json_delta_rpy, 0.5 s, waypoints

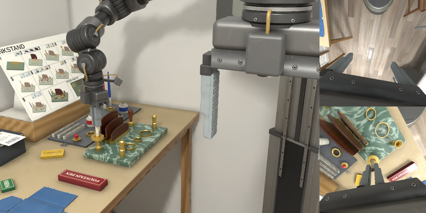R 407 -447 927, 0 0 -100, -8 100 0, 11. L 569 395 1233, 0 -1 -100, -50 87 -1, 110. Base. Camera 858 633 1398, -52 -79 -34, -83 55 -1

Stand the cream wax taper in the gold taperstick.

{"right": {"position": {"x": 0.2, "y": -0.1, "z": -3.6}, "rotation": {"roll": 0.0, "pitch": -0.1, "yaw": 0.0}, "grip": 0.19}, "left": {"position": {"x": 0.1, "y": -0.1, "z": -0.5}, "rotation": {"roll": 0.4, "pitch": -0.1, "yaw": -0.8}}, "base": {"forward": 0.5, "left": 0.0, "turn_left": 0.0}}
